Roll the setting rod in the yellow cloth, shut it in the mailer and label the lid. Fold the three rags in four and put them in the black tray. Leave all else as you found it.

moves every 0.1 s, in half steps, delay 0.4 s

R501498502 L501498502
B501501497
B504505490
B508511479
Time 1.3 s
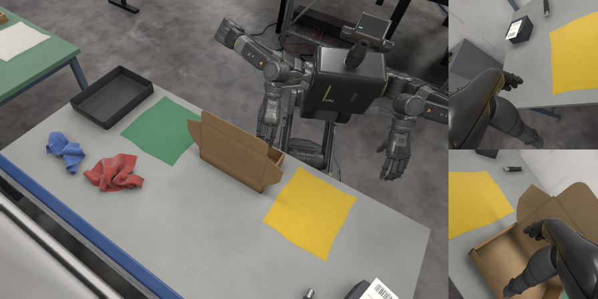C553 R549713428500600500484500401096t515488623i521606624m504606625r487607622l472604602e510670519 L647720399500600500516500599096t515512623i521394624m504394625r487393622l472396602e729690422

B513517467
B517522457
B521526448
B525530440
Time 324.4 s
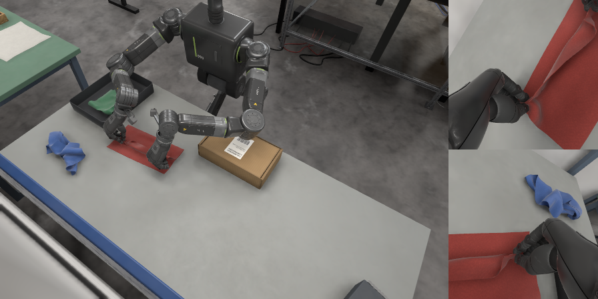C553 R397754448511599506411512456000t516541624i526552626m504551626r487550622l472552609e388722530 L446751420523596517577471556000t514454623i523449626m503456624r487453622l472451610e530713437

R494500500497498505500t500501500
R494500500498498504500i500499500
R497500500498498504500
R497498500
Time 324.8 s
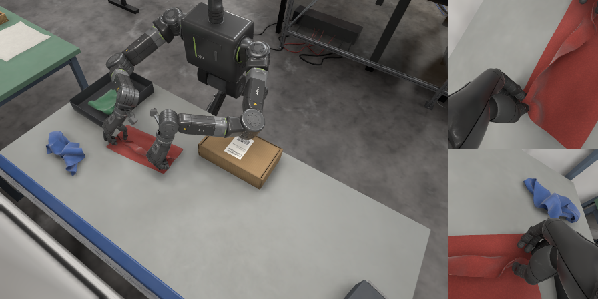C553 R395754448507600504411508454030t515524624i521569626m504568625r488568622l472569609e387722530 L446751420523596517577471556000t514454623i523449626m503456624r487453622l472451610e530713437

R498498501498500501500
hold
hold
hold
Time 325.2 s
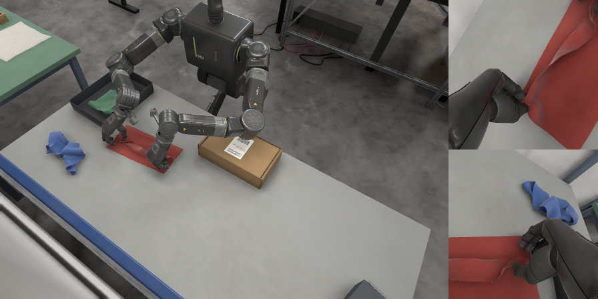C553 R394755447504600502412504453029t515525624i521569625m504569625r488569622l473571609e387722531 L446751420523596517577471556000t514454623i523449626m503456624r487453622l472451610e530713437

R492498496498498501500
R482498491498494501500
R473496486500488503500e491486502
R467496483498486504500
R469496484497484503500
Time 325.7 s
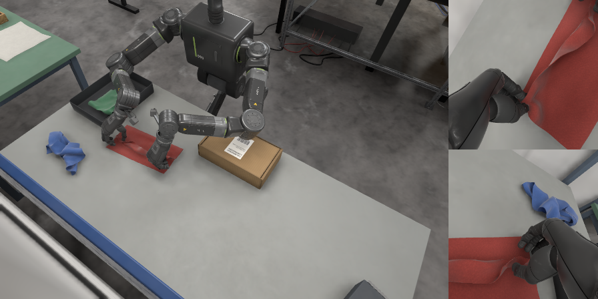C553 R394755447503600502412504453029t515525624i521568625m504569625r488569622l473571609e387722531 L446751420523596517577471556000t514454623i523449626m503456624r487453622l472451610e530713437

R473496489497484503500
R475486492497480503500
R479476494498474501500
R482464497500472500500
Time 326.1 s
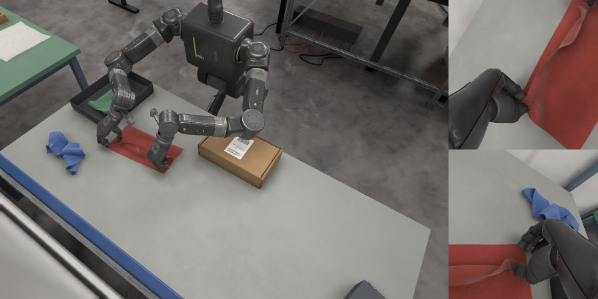C553 R388755444501600501415502447029t515525624i521568625m504569625r488569622l473571609e385720532 L446751420523596517577471556000t514454623i523449626m503456624r487453622l472451610e530713437

R485456497500472500500
R488456502500472500500
R491458505500472500500
R496460508499474498500
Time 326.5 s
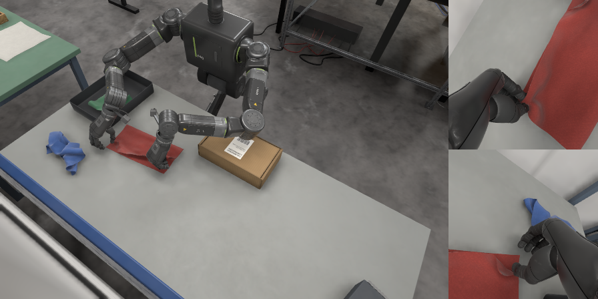C553 R383753442500600500424500435029t515525624i521568625m504569625r488569622l473571609e383719534 L446751420523596517577471556000t514454623i523449626m503456624r487453622l472451610e530713437

R499460511497476500500
R502462514500476500500
R503460516500476500500
R505462519500476500500e486480517
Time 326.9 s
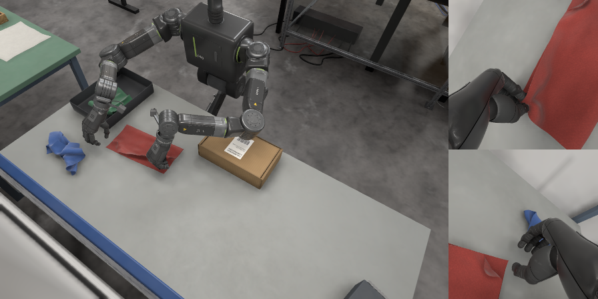C553 R380744441500600501439500421029t515525624i521568625m504569625r488569622l473571609e380715537 L446751420523596517577471556000t514454623i523449626m503456624r487453622l472451610e530713437

R510464521500478500500 Le499492498
R508470519500482500500
R509478516500486500500
R506488510
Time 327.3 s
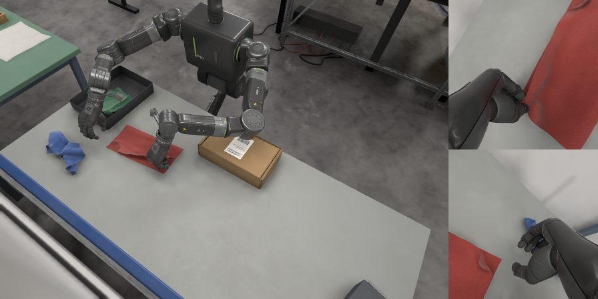C553 R380737444500600500454500411029t515525624i521568625m504569625r488569622l473571609e377712540 L446751420523596517577471556000t514454623i523449626m503456624r487453622l472451610e530713437

hold
hold
hold
L503502497495496507500
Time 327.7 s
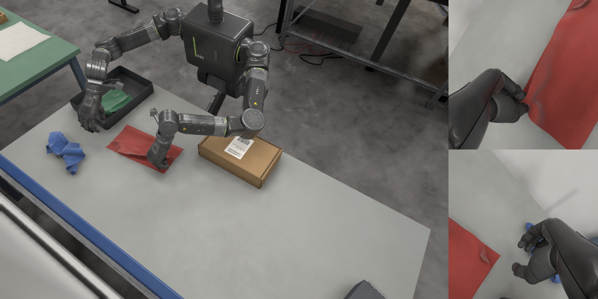C553 R381731447500600500467500406029t515525624i521568625m504569625r488569622l473571609e375709544 L446751420523596517577471556000t514454623i523449626m503456624r487453622l472451610e530712437

L503508495490490513500
L506510495487488516500
L505510496487490516500
L503504497491494511500
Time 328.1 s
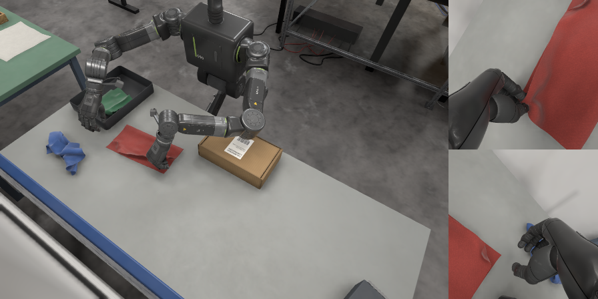C553 R382730448500600500467500405029t515525624i521568625m504569625r488569622l473571609e375709544 L446751420523596517577471557000t514454623i523449626m503456624r487453622l472451610e530712437

hold
hold
hold
hold
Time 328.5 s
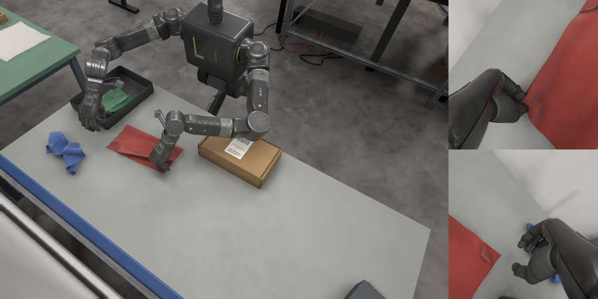C553 R382730448500600500467500405029t515525624i521568625m504569625r488569622l473571609e375709544 L446754418512599510575485564000t514454623i523449626m503456624r487453622l472451610e536715437

L500498500498498501500t505473485
L500498497498496504500t504483491i497512494m501500498r500495500l499495500
L502500496497496505500t502504499i499496499m500487501r500490500l499487501
L502500493495494504500t502518501i499491499m500479502r500479502l500481500
L500498494495494504500t501523503i499485501m500481502r500484501
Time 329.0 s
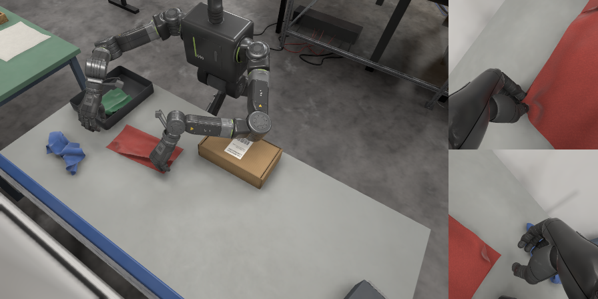C553 R382730448500600500467500405029t515525624i521568625m504569625r488569622l473571609e375709544 L446754418511599509575486565000t514454623i523449626m503456624r487453622l472451610e537715437

L500498494495494507500t501523502i498485499m501487501r501490499l501493499
L501500492495494507500t500510501i499491500m501494500r500497498l501496499
L502500493495494504500t500501500i500498499r500499499
L500498494495496504500m500499500
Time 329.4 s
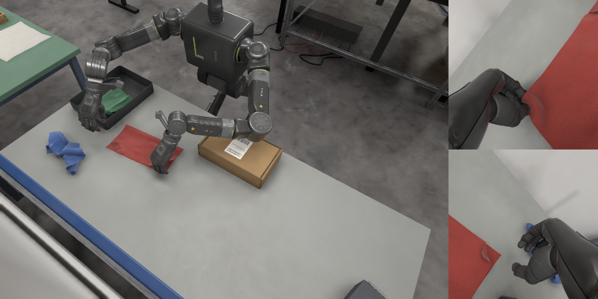C553 R382730448500600500467500405029t515525624i521568625m504569625r488569622l473571609e375709544 L446754416508599507573490568004t515461623i522443625m503442625r487438623l471437610e538716437

L500498497495496504500l500499500
hold
hold
hold
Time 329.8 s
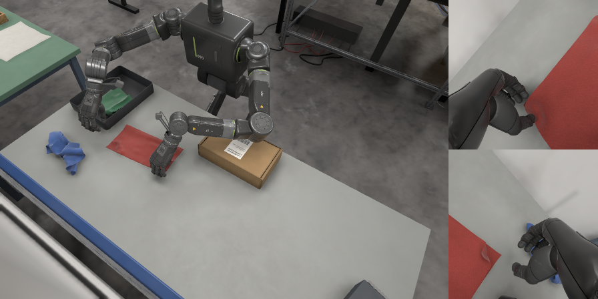C553 R382730448500600500467500405029t515525624i521568625m504569625r488569622l473571609e375709544 L445754415504600504570495571029t515476624i521432625m504432625r487432622l473431609e539717437

L498498488
L496496477498498501500
L496490470497496503500
L498486470495498504500
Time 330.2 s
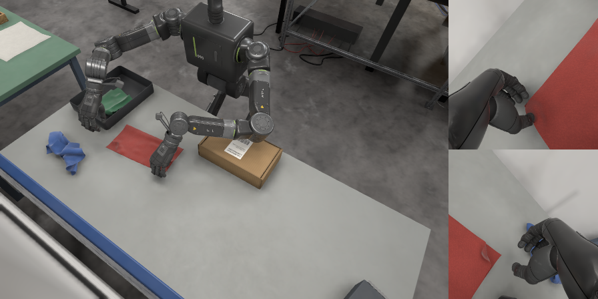C553 R382730448500600500467500405029t515525624i521568625m504569625r488569622l473571609e375709544 L445755414502600502569497572027t515474624i521432625m504432625r487432622l472430609e540717437

L506476479495506504500
L515466490498514501500
L518454500500520500500
L518446503501522502500
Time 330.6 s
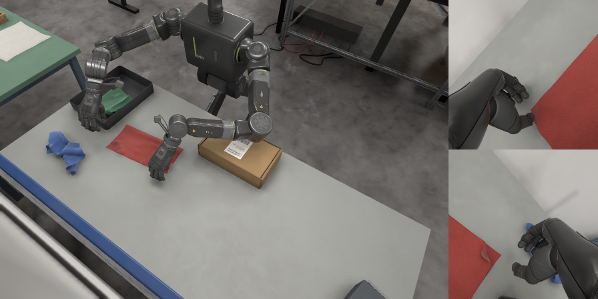C553 R382731448500600500467500405029t515525624i521568625m504569625r488569622l473571609e375709544 L444754409501600501568498573027t515474624i521432625m504432625r487432622l472430609e539717437

L517446504500520500500
L515450508500520500500
L515456511500520500500e515476496
L516458516500520500500
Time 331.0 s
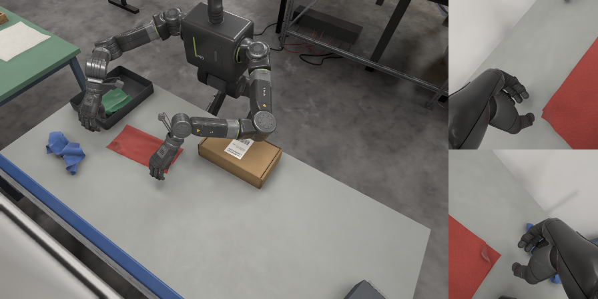C553 R382730448500600500467500405029t515525624i521568625m504569625r488569622l473571609e375709544 L447747407500600500575500566027t515474624i521432625m504432625r487432622l472430609e541714436

L517462520500520500500
L519462523500520500500
L522462526500520500500
L523462528500520500500
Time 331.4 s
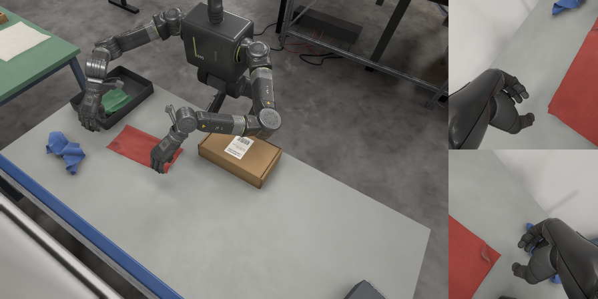C553 R382730448500600500467500405029t515525624i521568625m504569625r488569622l473571609e375709544 L450737409500600500584500554027t515474624i521432625m504432625r487432622l472430609e545710435

L524464532500520500500
L524468535500520500500
L520474530502516499500
L515482521502510499500
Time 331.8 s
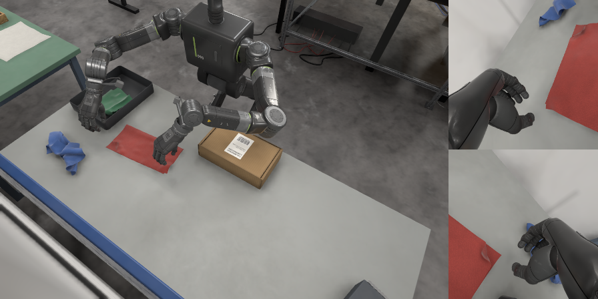C553 R382730448500600500467500405029t515525624i521568625m504569625r488569622l473571609e375709544 L454729413500600499591500541027t515474624i521432625m504432625r487432622l472430609e549707435

L507488512500506500500
hold
L501498504
hold
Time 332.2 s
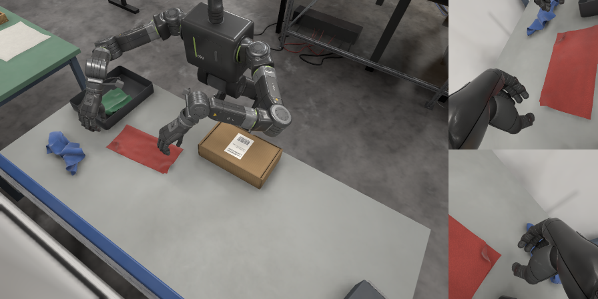C553 R382730448500600500467500405029t515525624i521568625m504569625r488569622l473571609e375709544 L458724419500600500596500529027t515474624i521432625m504432625r487432622l472430609e553705435

R501498502500498500500t500497500i500504500m500503500r500503500l500503500
R508498501500492500500t500491500i500509500m500509500r500509500l500509500 L501498502
R516498500500484500500t500489500i500511500m500510500r500510500l500510500
R526498497499476498500t500492500
R533500496499468498500
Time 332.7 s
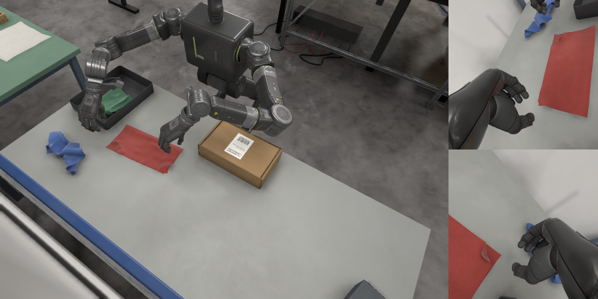C553 R382730448500600500467500405029t515525624i521568625m504569625r488569622l473571609e375709544 L459723420500600499596500527027t515474624i521432625m504432625r487432622l472430609e554704436

R536504496498464501500i500501500
R536504496498464501500
R535504494499464498500
R533506496499464498500
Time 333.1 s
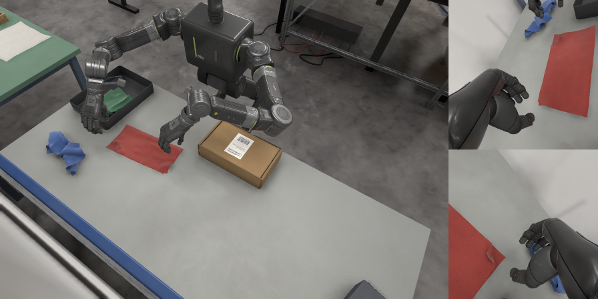C553 R386731447500600500480500402049t515515624i521579625m504579625r488579622l473581609e375709543 L459723420500600500596500527027t515474624i521432625m504432625r487432622l472430609e554704436

R533508496499464498500
R534508497500466500500
R536508496500464500500
R533508496497464500500
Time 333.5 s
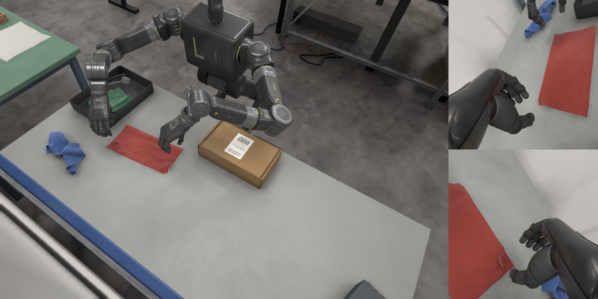C553 R393732446500600499506499400050t515514624i521580625m504579625r488580622l473582609e376711542 L459723420500600500596500527027t515474624i521432625m504432625r487432622l472430609e554704436

R533510496497464500500
R533510496500466500500
R536510496500466500500
R536512496500464500500
